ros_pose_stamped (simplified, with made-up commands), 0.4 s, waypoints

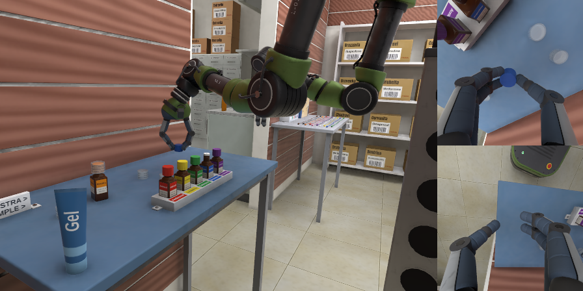R 477 -182 945, -3 6 -100, -42 90 7, 34, tips 0 -26 145, 12 25 147, -12 25 147. L 560 173 884, -2 -5 -100, 56 83 -5, 17, tips 0 17 145, 12 -18 146, -12 -18 146. Base. Camera -155 765 1091, 66 -72 -22, -73 -68 4
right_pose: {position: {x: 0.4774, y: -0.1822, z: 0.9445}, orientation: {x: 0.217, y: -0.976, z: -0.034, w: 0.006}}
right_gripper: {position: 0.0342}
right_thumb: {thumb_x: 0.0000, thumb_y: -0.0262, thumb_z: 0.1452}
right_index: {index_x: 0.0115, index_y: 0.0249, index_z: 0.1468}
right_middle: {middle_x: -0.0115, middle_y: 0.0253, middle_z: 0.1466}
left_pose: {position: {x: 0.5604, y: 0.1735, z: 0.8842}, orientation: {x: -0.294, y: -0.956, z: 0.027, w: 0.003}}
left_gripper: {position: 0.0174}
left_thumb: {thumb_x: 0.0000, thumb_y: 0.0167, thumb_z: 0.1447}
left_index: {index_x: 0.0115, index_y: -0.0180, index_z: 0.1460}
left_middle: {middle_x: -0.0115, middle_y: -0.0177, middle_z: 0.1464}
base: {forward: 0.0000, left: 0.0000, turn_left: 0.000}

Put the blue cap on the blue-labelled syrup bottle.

right_pose: {position: {x: 0.4768, y: -0.1825, z: 0.9448}, orientation: {x: 0.218, y: -0.975, z: -0.034, w: 0.008}}
right_gripper: {position: 0.0343}
right_thumb: {thumb_x: 0.0000, thumb_y: -0.0258, thumb_z: 0.1451}
right_index: {index_x: 0.0115, index_y: 0.0256, index_z: 0.1463}
right_middle: {middle_x: -0.0115, middle_y: 0.0251, middle_z: 0.1467}
left_pose: {position: {x: 0.4605, y: 0.1724, z: 0.9201}, orientation: {x: -0.147, y: -0.989, z: 0.030, w: 0.006}}
left_gripper: {position: 0.0018}
left_thumb: {thumb_x: 0.0000, thumb_y: 0.0067, thumb_z: 0.1407}
left_index: {index_x: 0.0115, index_y: -0.0100, index_z: 0.1430}
left_middle: {middle_x: -0.0115, middle_y: -0.0077, middle_z: 0.1433}
base: {forward: -0.0004, left: 0.0000, turn_left: 0.000}
